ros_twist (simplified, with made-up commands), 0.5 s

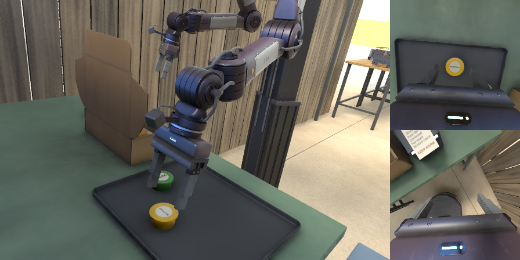R 333 -204 150, 26 0 -97, 0 -100 0, 110. L 473 514 79, 24 11 -96, 43 -90 0, 75. Base. Camera 604 961 408, -34 -86 -39, -94 32 11

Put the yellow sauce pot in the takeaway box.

right_twist: {linear: {x: 0.000, y: 0.000, z: 0.000}, angular: {x: 0.00, y: 0.00, z: 0.00}}
right_gripper: {position: 0.110}
left_twist: {linear: {x: 0.001, y: -0.003, z: -0.091}, angular: {x: 0.00, y: 0.00, z: 0.00}}
left_gripper: {position: 0.069}
cmd_vel: {linear: {x: 0.000, y: 0.000}, angular: {z: 0.000}}
